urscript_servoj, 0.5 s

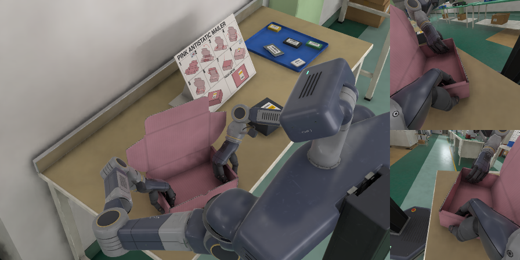R joints 47 58 -92 72 104 -78 -49, 406 -128 32, -47 5 -88, 20 98 -5, 4, tips 16 36 124, 18 55 123, 5 56 123, -12 57 122, -28 63 109. L joints 32 70 -100 55 123 -79 -70, 450 127 33, -42 2 -91, 4 100 1, 8, tips 10 -37 123, 21 -58 122, 4 -63 123, -12 -62 120, -27 -65 109. Torso joints 594. Base. Camera -273 619 1241, 55 -47 -69, -64 -76 1
servoj([0.8181, 1.0207, -1.5986, 1.2617, 1.8101, -1.3561, -0.8481]) # right
rq_move(244) # right
set_thumb([0.016, 0.036, 0.124]) # right
set_index([0.018, 0.055, 0.123]) # right
set_middle([0.005, 0.056, 0.123]) # right
set_ring([-0.012, 0.057, 0.122]) # right
set_little([-0.028, 0.063, 0.109]) # right
servoj([0.5632, 1.2177, -1.7535, 0.9546, 2.1394, -1.3812, -1.2182]) # left
rq_move(234) # left
set_thumb([0.010, -0.037, 0.123]) # left
set_index([0.021, -0.058, 0.122]) # left
set_middle([0.004, -0.063, 0.123]) # left
set_ring([-0.012, -0.062, 0.120]) # left
set_little([-0.027, -0.065, 0.109]) # left
set_torso([0.594])
set_base([0.000, 0.000, 0.0000])

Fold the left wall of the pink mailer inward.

servoj([0.8145, 1.0243, -1.5950, 1.2576, 1.8094, -1.3598, -0.8526]) # right
rq_move(255) # right
set_thumb([0.021, 0.069, 0.107]) # right
set_index([0.020, 0.041, 0.118]) # right
set_middle([0.005, 0.052, 0.121]) # right
set_ring([-0.012, 0.053, 0.120]) # right
set_little([-0.027, 0.063, 0.109]) # right
servoj([0.5394, 1.1994, -1.7478, 0.8910, 2.1686, -1.4164, -1.2025]) # left
rq_move(254) # left
set_thumb([0.018, -0.060, 0.114]) # left
set_index([0.021, -0.057, 0.123]) # left
set_ring([-0.012, -0.061, 0.120]) # left
set_base([0.000, 0.000, -0.0002])
